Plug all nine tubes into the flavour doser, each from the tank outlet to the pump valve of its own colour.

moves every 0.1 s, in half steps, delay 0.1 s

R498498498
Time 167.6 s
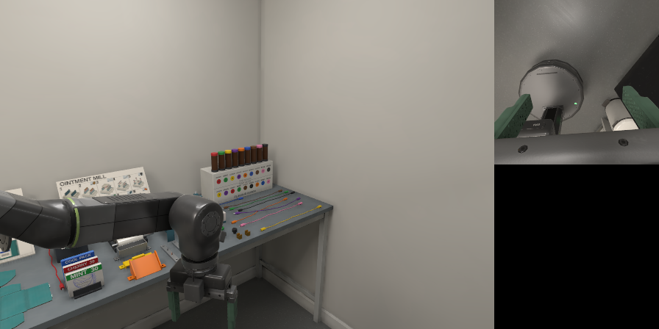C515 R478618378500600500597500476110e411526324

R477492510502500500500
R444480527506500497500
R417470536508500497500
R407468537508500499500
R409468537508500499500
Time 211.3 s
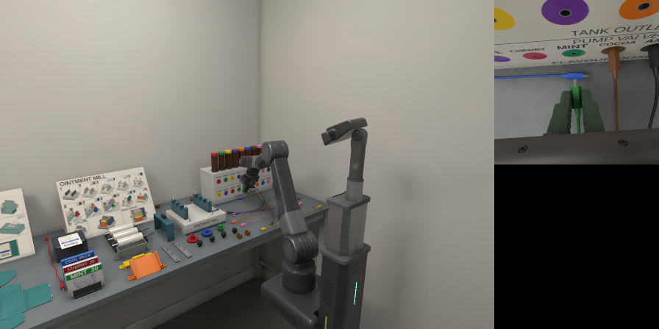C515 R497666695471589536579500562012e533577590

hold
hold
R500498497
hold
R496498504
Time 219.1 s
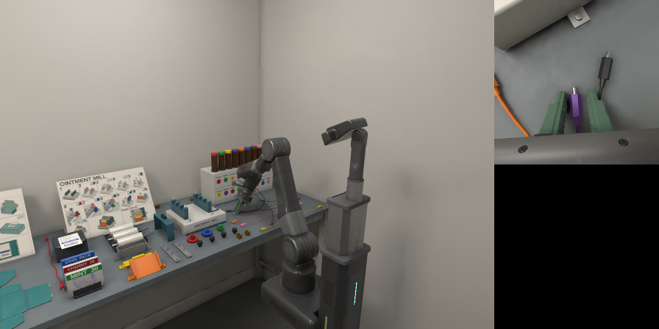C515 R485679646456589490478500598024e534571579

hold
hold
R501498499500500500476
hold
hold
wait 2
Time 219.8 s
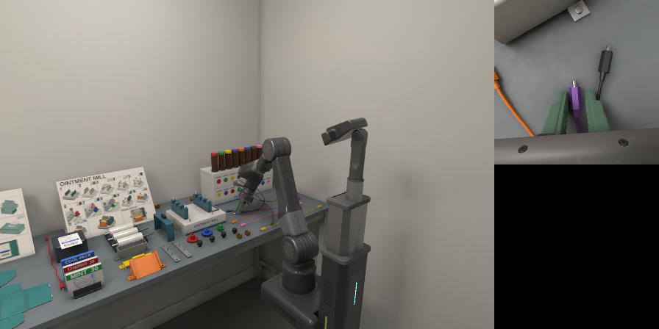C515 R487679646456589490478500598013e534571579

R500500497
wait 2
R500464503500510500500
R500430508500522500500
R500416511500528500500
R498420513500532500500
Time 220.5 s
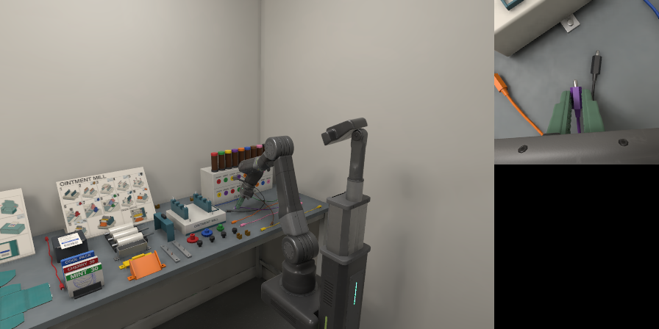C515 R486667648455589496492501600012e537568573

R497422514500534500500
R498422516500536500500
R498422521500536500500
R495426530500534500500
R491438542500534500500
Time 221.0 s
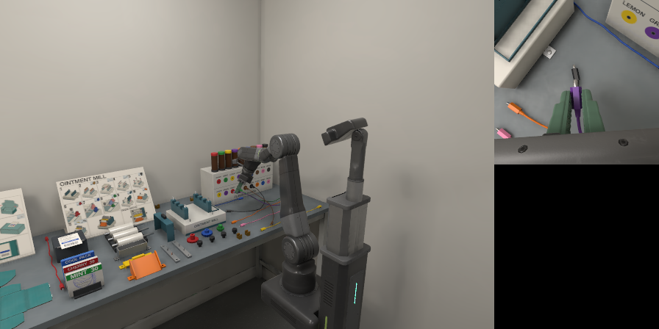C515 R486648653456589510523501597012e541565565

R486454555501536501500
R484486563501536501500
R482518568500534500500
R482542559500534500500
R482558548503536500500
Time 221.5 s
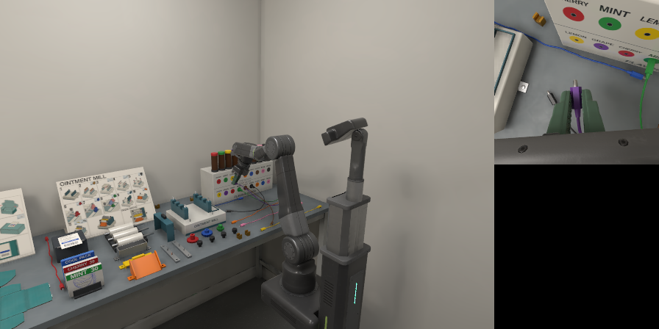C515 R481644669462589523553501585012e537567570

R485566537503536500500
R487568530500534500500
R491568523500528500500
R491562517503522500500
R494536508501512501500
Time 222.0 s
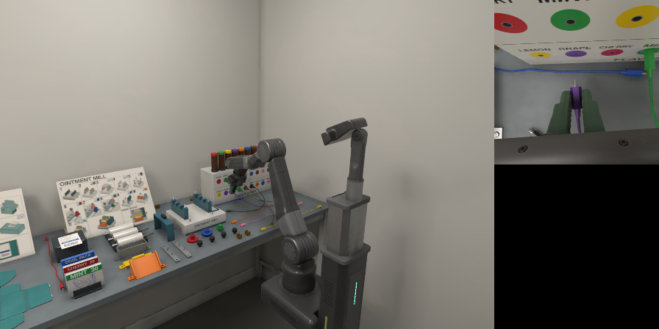C515 R478662679471589534577501564012e528573579

R499510501500504500500
R503498497
hold
R499498501
R490500513
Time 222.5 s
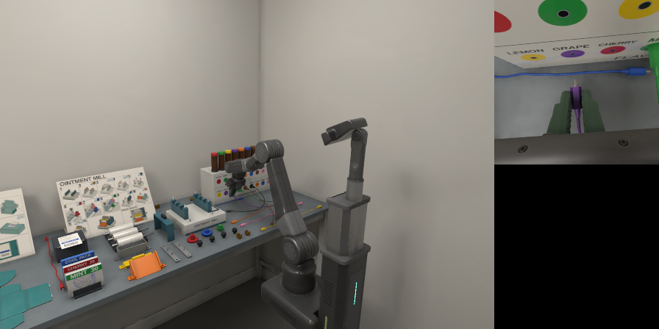C515 R477665680472589535579500561012e526574581

R478502524
R477500525
R483498522501500501500
R484496521
R483498522
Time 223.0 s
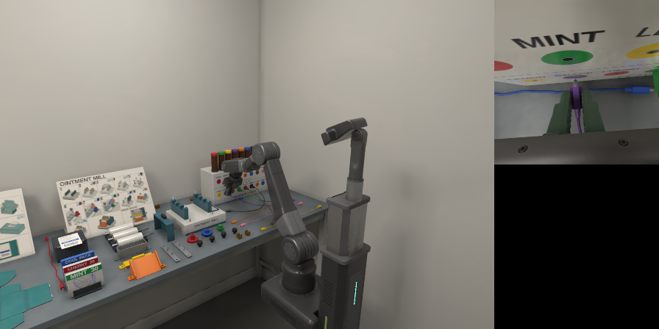C515 R472666686472589536579500561012e523578586

R481498524
R477500528
R477500528
R483500522
R493500507507500504500
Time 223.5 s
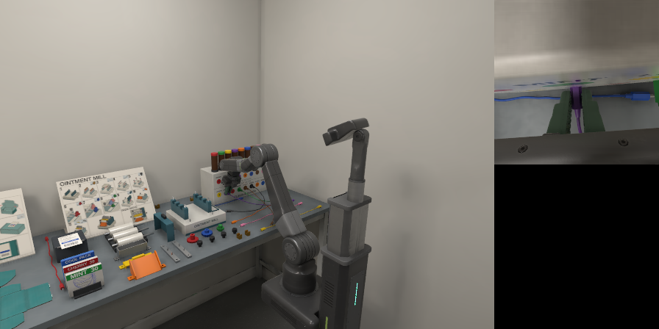C515 R471666688474591533579501561012e520581589

R501498496506500503500
R504498493
R503498494
hold
hold
R501498496499500499512
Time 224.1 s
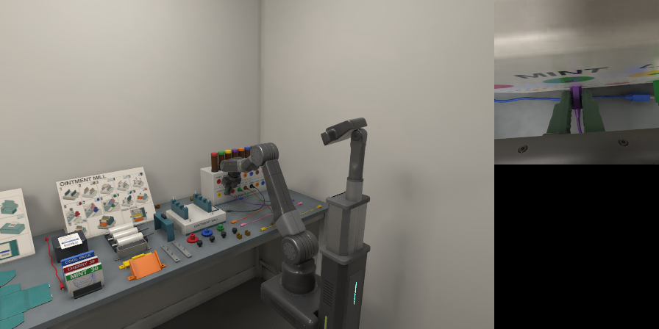C515 R471666688473589535579500561012e521579588

hold
R503498494
hold
hold
hold
hold
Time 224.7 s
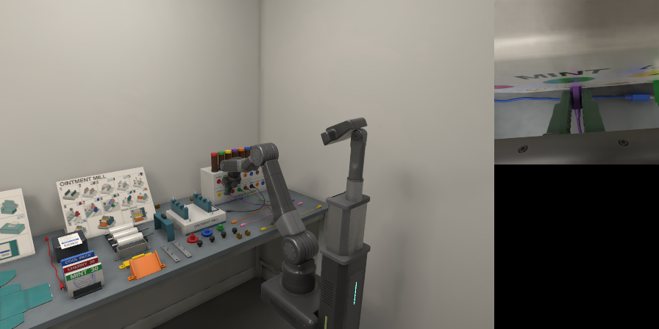C515 R471666688473590535579500561018e521580588

hold
R504488493
R512468486
R527456479501508501500
R544462477501522501500
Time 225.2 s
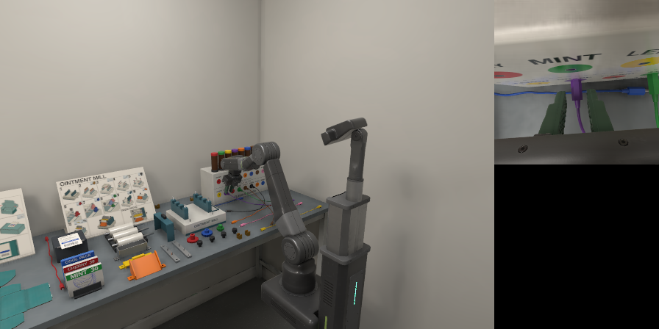C515 R473661685473590535579500561024e523578585

R560470484500532500500
R571482495500534500500
R576490504500536500500
R575494508500536500500
R575496511500534500500
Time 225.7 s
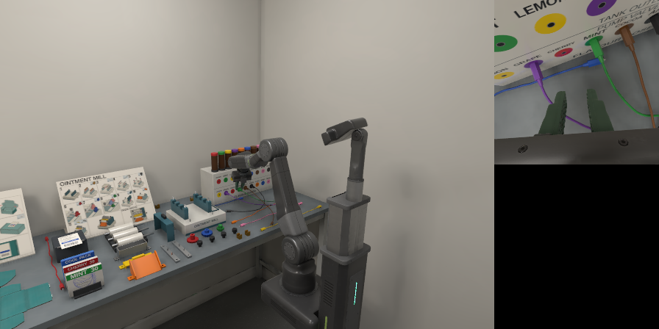C515 R493655684486589542595500530024e531571578

R575500511500534500500
R576502512501536499500
R576500512501536499500
R576500512500534500500
R573500512500534500500
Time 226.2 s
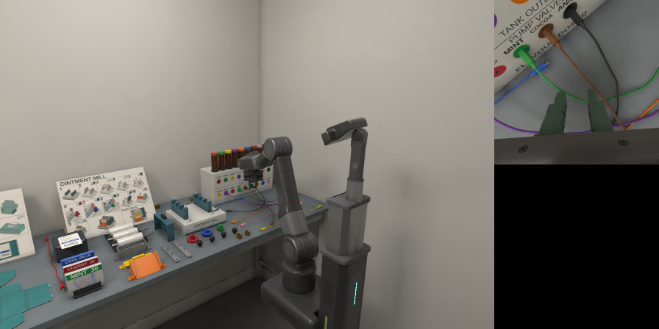C515 R514656688501589545600501497024e536571579

R573502512501536499500
R575504511501536499500
R575506511500534500500
R575510511500534500500
R575512511501536499500
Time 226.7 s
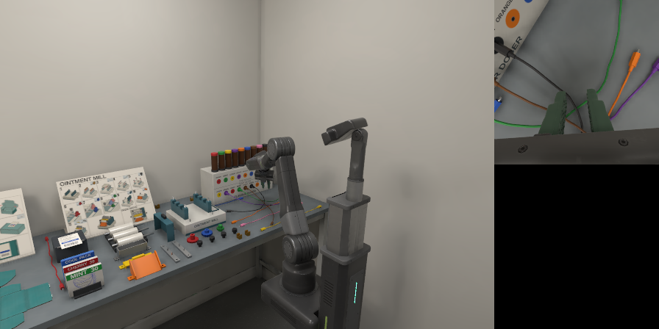C515 R532657691514589543595501467024e539571582

R573514510501536499500
R571518510500534500500
R568524509500534500500
R566528508501534499500
R562532507501530499500
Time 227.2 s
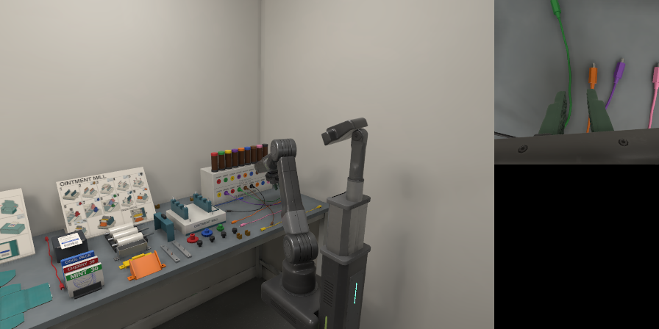C515 R552663695528589536578500438024e542575589

R547526505500522500500
R520512500
hold
R499496496
hold
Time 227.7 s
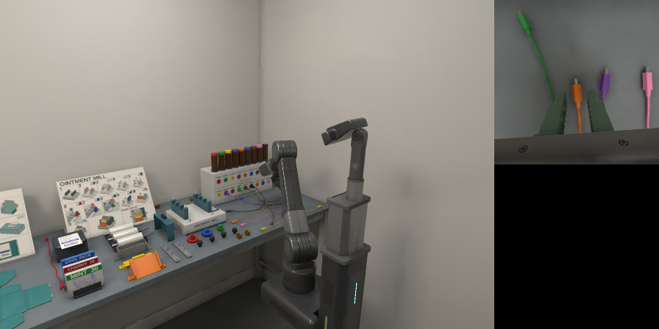C515 R560668696532589532569500428024e544577594

R500510500501498499500
R501530501500496497500
R501542501499496499500
R504538501
R503528500
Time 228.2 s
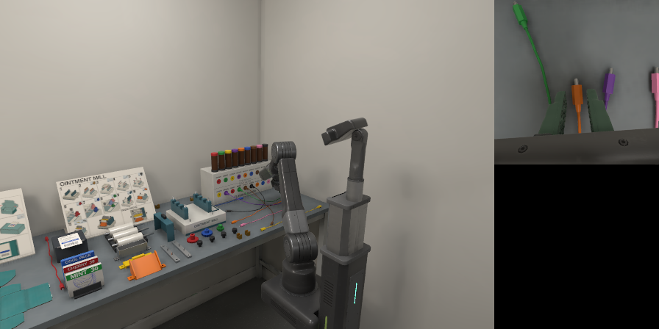C515 R561675697532589532571499430024e544579596

R501520499
R500512497
hold
hold
R499498499500500500476
hold
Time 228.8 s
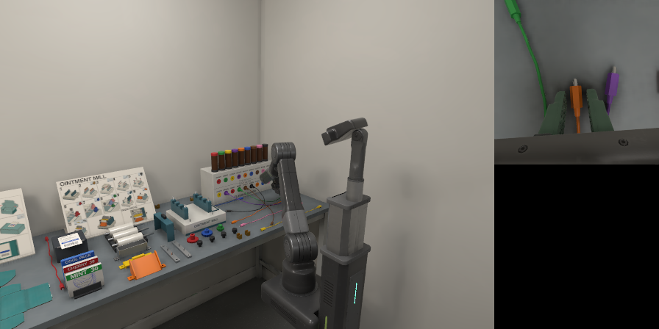C515 R561679697532589532571500430024e544581599

hold
hold
hold
hold
R496476501501490499500
R490452507501478499500
